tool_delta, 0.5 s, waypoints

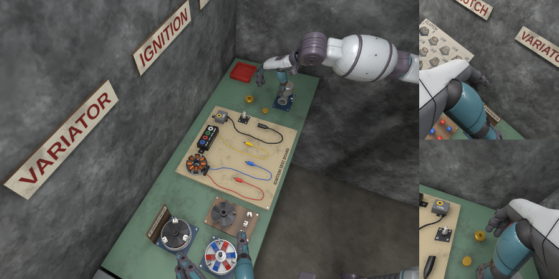R 204 764 809, -2 100 -1, -71 -1 71, 74, tips 21 11 154, 34 105 155, 9 105 155. L -33 606 137, -31 46 83, 94 3 33, 119, tips 21 13 152, 30 -130 154, 6 -130 154. Base. Camera 921, -5 81 58, 100 7 0

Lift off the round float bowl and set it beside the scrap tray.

R443478489492521570501t500500500i500500500m500500500 L500500500500500500500 B500500500
